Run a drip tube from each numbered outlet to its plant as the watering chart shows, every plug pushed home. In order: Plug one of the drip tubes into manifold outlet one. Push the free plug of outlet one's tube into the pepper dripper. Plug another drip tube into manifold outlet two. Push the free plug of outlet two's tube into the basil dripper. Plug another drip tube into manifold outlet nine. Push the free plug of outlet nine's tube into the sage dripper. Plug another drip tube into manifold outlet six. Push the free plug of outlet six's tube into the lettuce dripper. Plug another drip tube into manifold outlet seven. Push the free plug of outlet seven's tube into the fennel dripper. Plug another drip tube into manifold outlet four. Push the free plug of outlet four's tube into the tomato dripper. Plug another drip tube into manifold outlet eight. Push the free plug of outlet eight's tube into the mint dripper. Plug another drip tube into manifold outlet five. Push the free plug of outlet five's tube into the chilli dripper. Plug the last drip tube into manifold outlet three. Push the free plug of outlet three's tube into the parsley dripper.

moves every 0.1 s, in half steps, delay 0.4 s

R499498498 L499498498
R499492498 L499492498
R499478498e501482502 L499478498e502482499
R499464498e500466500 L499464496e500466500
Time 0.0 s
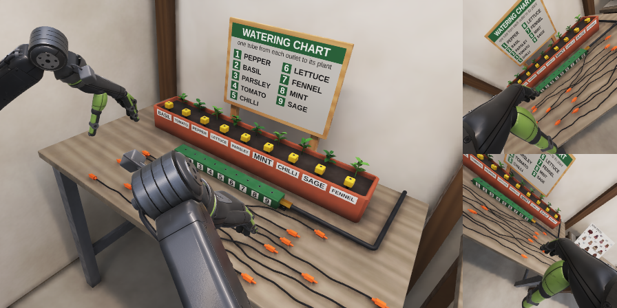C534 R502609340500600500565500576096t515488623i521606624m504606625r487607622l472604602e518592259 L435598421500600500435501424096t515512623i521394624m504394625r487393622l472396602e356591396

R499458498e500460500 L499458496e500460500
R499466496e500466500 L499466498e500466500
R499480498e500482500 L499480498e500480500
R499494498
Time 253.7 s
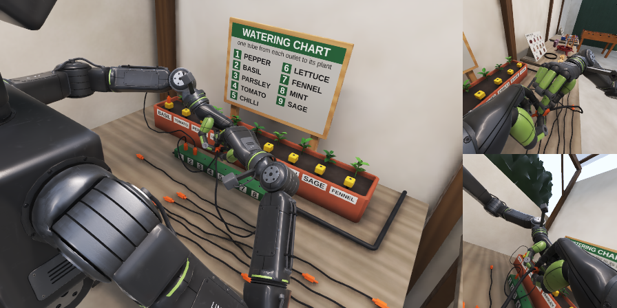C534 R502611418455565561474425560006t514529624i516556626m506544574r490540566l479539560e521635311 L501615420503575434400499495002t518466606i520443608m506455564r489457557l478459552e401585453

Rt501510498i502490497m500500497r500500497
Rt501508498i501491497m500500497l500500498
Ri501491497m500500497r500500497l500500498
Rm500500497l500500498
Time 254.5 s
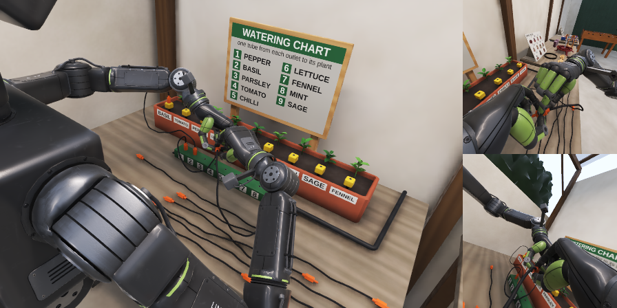C534 R502611418455565561474425560003t514532624i516556625m507544568r490540560l479540554e521635311 L501615420503575434400499495002t518466606i520443608m506455564r489457557l478459552e401585453

Lt500499500i500502500
Rm500501499r499501499l500501499 Lt500501500i500499500
Lt500503500i500497500
Lt500505500i500495499
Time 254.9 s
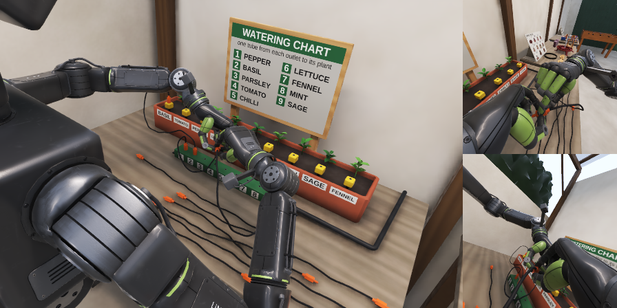C534 R502611418455565561474425560003t514532624i516556625m507544564r490541557l478541552e521635311 L501615420503575434400499495002t518466606i519443608m506455564r489457557l478459552e401585453

Rr500502499 Lt499516500i498481499m500501505r500500502l500501503
Lt498512500m500501507r500502506
Lt499509501i498488500m500501507
Lt499502500m500500505r500500503l500500502
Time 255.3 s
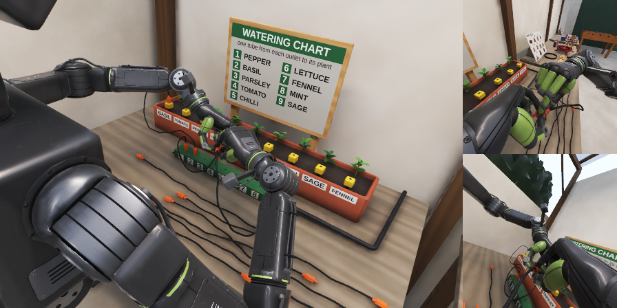C534 R502611418455565561474425561004t514532624i516555625m507545563r490542556l478542551e521635311 L501615420503575434400499495006t518469607i519440608m506455564r489457557l478459552e401585453

Li499501500m500500504r500500502
Lt500500499r500501503l501500502
hold
L497500503l501500502
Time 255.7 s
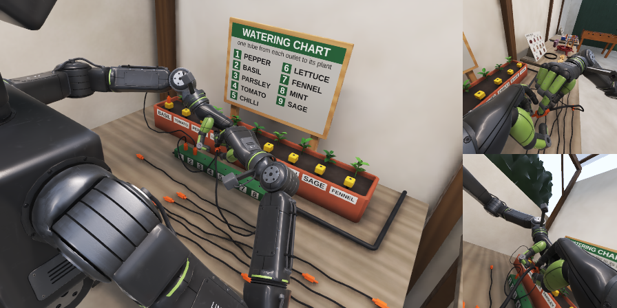C534 R502611418455565561474425561004t514532624i516555625m507545563r490543556l478542551e521635311 L501615420503575434400499495026t516482607i517424608m506457571r490459563l478460555e401585453

L497506510
R499498498 L496508519
R512496498496504501500 L495500530l500501501
R526494496493508503500 L496492538
R548492496487516505500 L496486534
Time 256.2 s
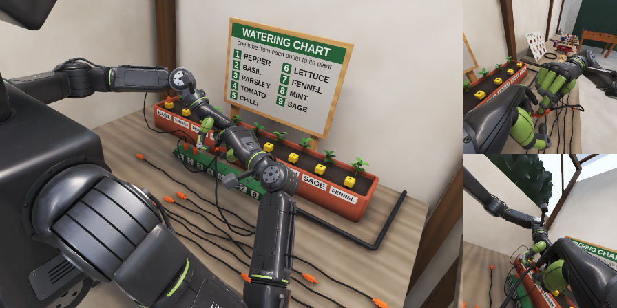C534 R502611418455565561474425560004t514532624i516555625m507545563r490543556l478542551e521635311 L501615421503575434400499495026t517482606i516425608m506457574r490460566l478460558e401586453

R567490495482522509500 L496484523l501500501
R579488493478526511500 L496488512502498499500
R583488491477528511500 L497492503504496500500
R584486491477528511500 L494490502511490500500
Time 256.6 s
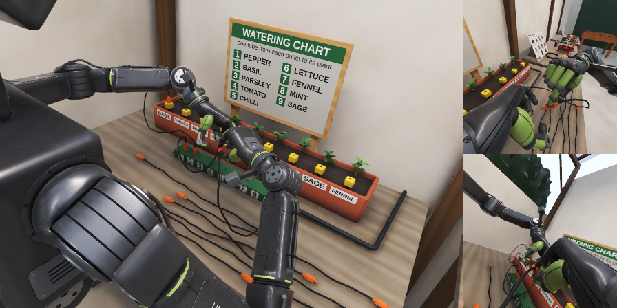C534 R506611418456567561478427565004t514532624i516555625m507545563r490543556l478542551e524632310 L501616428503575434400499495026t516482606i516425608m506457574r490460566l478461559e401586453

R585488493477528511500 L491484504518486497500
R583488493477528511500 L486480508523482498500
R582488496477528511500 L487478510525478499500e471444509
R581488498477528511500 L488480507525480499500e477448507
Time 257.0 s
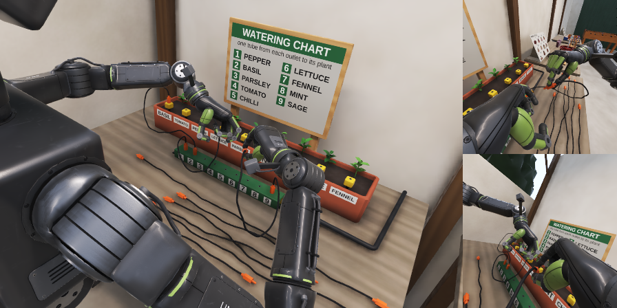C534 R524609416462573557498438578004t514532624i516555625m507545563r490543556l478542551e531625306 L501614431504577436400499492026t516482606i516425608m506457574r490460566l479461559e399584454

R579490506476528509500e514480509 L491484504519484499500e486464501
R574494525476528509500t502511497i502490496e522466545 L494492502511490500500
R567498545477528511500t502513496i502488495 L494496502
R562500555476528509500t502515495i502486494
